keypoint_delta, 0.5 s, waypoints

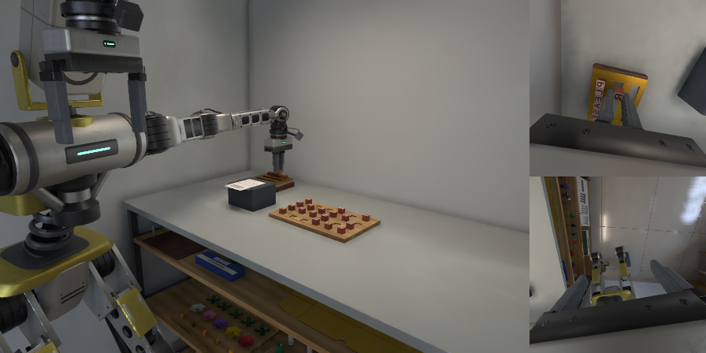R -215 60 490, 0 100 0, -45 0 -89, 110. L 52 320 1351, 0 100 0, -68 0 -74, 15. Base. Camera 396, 0 25 97, 100 0 0

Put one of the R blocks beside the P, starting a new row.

R500500500 L501511499509500511489500489 B500500500
